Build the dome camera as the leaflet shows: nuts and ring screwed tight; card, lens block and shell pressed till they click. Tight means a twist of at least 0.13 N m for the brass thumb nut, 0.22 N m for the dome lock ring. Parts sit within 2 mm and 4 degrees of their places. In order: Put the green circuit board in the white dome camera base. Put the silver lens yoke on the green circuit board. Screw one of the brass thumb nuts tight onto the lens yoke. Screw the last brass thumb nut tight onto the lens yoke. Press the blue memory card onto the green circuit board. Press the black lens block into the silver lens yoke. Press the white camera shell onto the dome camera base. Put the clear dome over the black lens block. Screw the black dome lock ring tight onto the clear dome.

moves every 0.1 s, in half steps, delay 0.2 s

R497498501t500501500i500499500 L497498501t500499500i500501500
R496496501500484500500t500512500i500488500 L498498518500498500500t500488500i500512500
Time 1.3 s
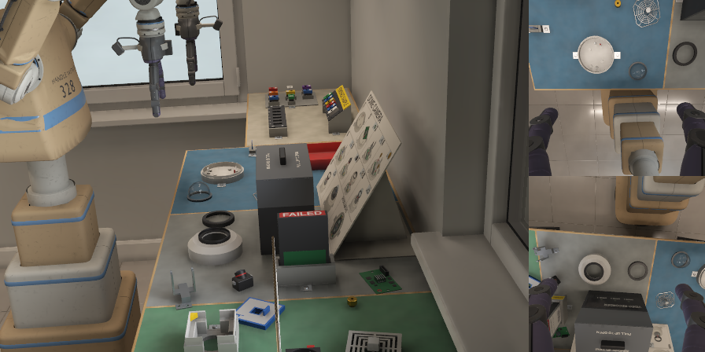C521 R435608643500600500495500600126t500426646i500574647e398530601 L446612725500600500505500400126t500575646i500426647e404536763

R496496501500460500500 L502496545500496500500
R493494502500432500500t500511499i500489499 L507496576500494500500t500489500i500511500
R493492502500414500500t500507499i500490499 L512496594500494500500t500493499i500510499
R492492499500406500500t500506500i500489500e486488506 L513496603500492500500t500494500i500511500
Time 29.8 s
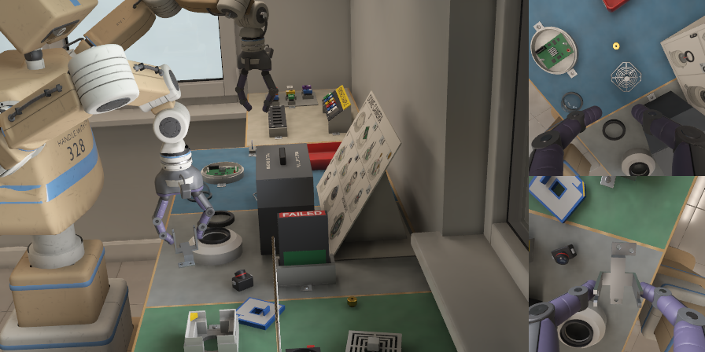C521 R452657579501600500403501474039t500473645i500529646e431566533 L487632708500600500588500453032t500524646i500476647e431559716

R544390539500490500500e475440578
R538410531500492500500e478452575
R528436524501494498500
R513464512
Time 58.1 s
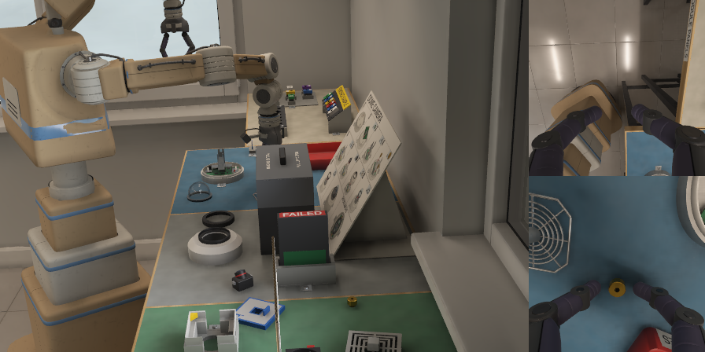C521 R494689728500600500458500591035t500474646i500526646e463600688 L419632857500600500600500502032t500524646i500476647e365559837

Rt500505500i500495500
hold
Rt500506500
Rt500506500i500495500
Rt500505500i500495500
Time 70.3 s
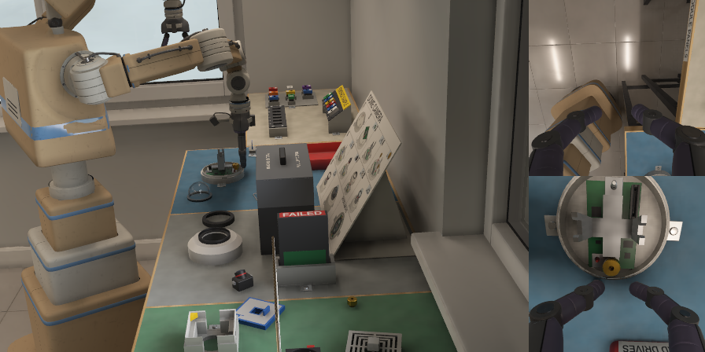C521 R473682746500600500499500600026t500479646i500521647e460592697 L419632857500600500600500502032t500524646i500476647e366559837

R478504438e516496442
R529502448
R557498485
R550500527
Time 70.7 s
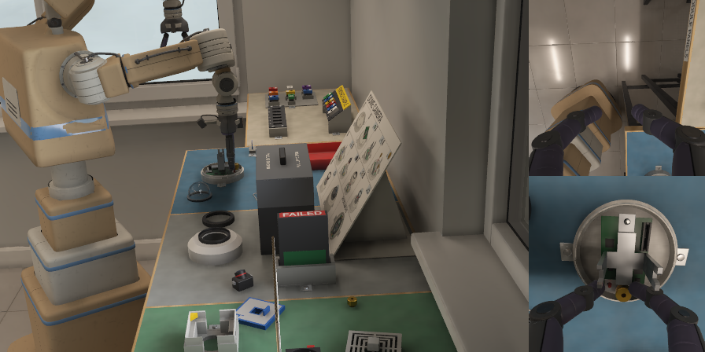C521 R466682740500600500498500600028t500479646i500524647e461591692 L418632857500600500600500502032t500524646i500476647e365559837

R513500559i500494498
R466496548i500498499
R438496516
R457496482i500501500
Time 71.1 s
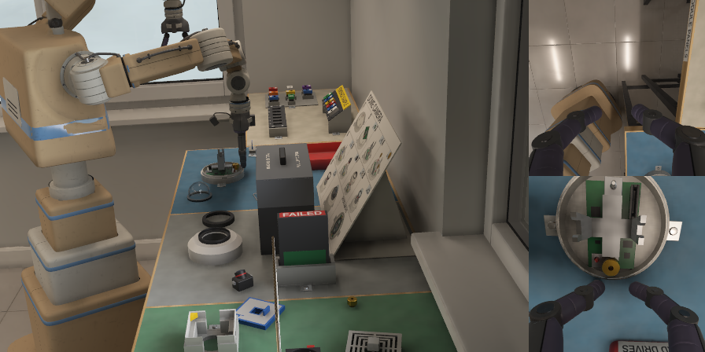C521 R473683746500600500499500600025t500479646i500520646e460591697 L419632857500600500600500502032t500524646i500476647e366559837

R486504470
R507504473
hold
hold
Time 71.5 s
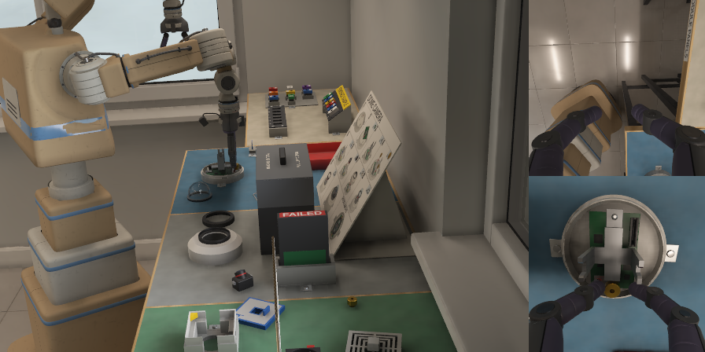C521 R467682743500600500499500600025t500479646i500521646e460591695 L418632857500600500600500502032t500524646i500476647e365559837

hold
R489498482
R488498467
R520498471
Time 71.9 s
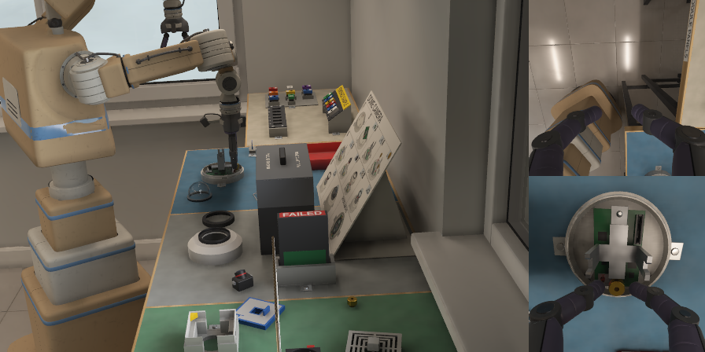C521 R467682743500600500499500600025t500479646i500521646e461592694 L419632857500600500600500502032t500524646i500476647e365559837

R553498492500500500500i500498500
R550500527i500493499
R515500557i500493499
R466496548i500498500e484498550
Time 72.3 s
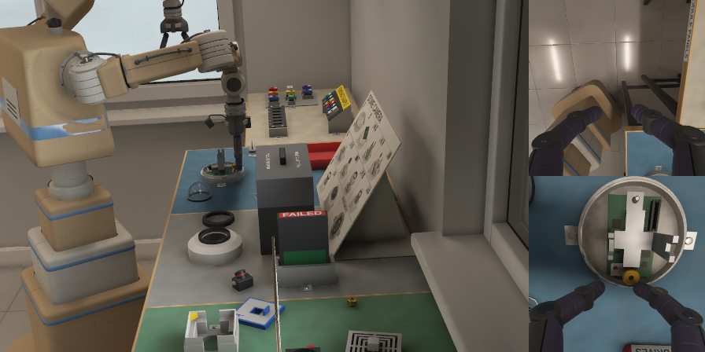C521 R472682739500600500499500600028t500479646i500524647e462592690 L418632857500600500600500502032t500524646i500476647e365559837

R436496515e493494515
R450496467e508482469
R478504438e513486447
R529502448
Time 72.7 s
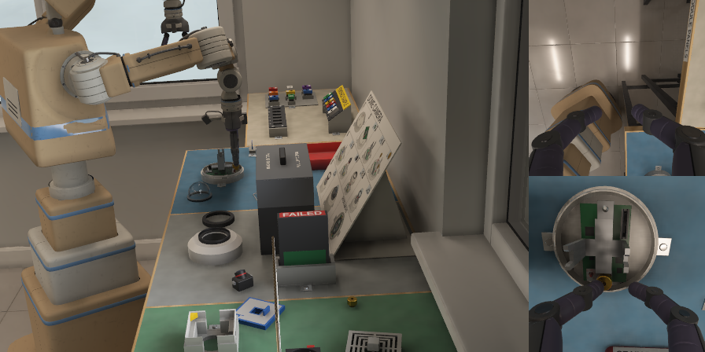C521 R466681746501600500498500600025t500478646i500521647e459591698 L419632857500600500600500502032t500524646i500476647e365559837

R560498483
R550500527
R513502559i500496499
R465496550i500499500
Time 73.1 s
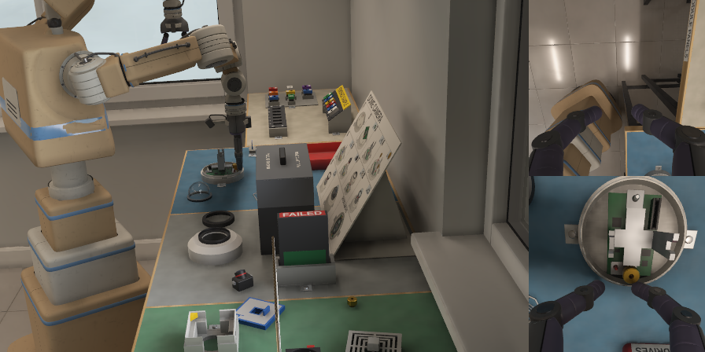C521 R473682739500600500499500600027t500479646i500523647e461589691 L419632857500600500600500502032t500524646i500476647e366559837

R437496513
R448496465
R476504438
R529502448
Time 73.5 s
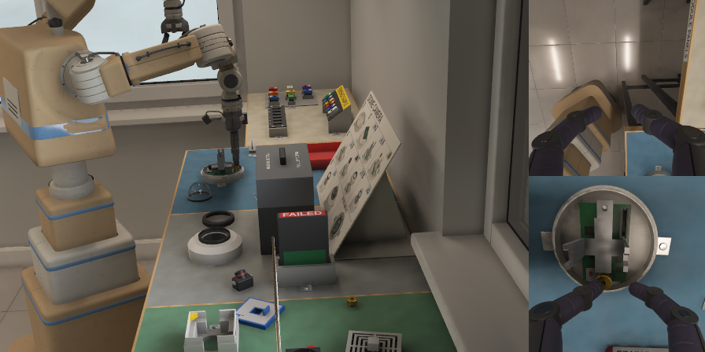C521 R466681746501600500498500600026t500478646i500521647e459590698 L419632857500600500600500502032t500524646i500476647e365559837

R560498483
R553500525
R513502559i500496499e479506573
R467496550
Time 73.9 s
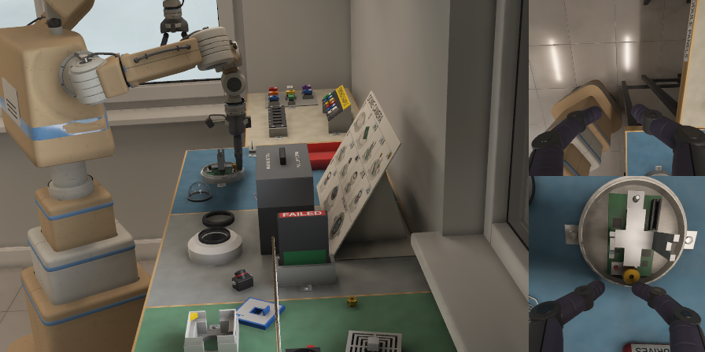C521 R472682739500600500499500600027t500479646i500523647e461590690 L418632857500600500600500502032t500524646i500476647e366559837

R436494515i500499500
R450496465
R476504438
R529502448
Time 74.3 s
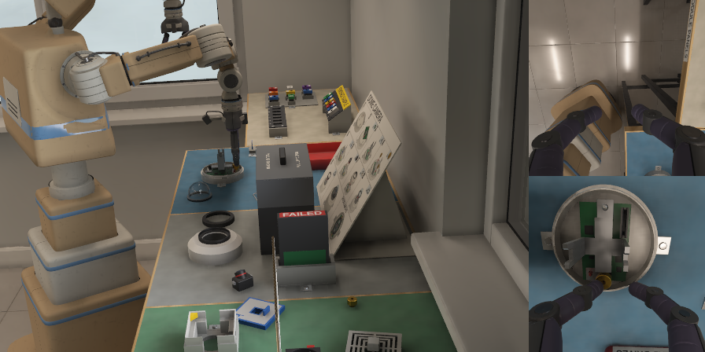C521 R466681746501600500498500600026t500478646i500521647e459589698 L419632857500600500600500502032t500524646i500476647e365559837

R559498481
R551500525i500496499
R515500559i500496499
R465496550
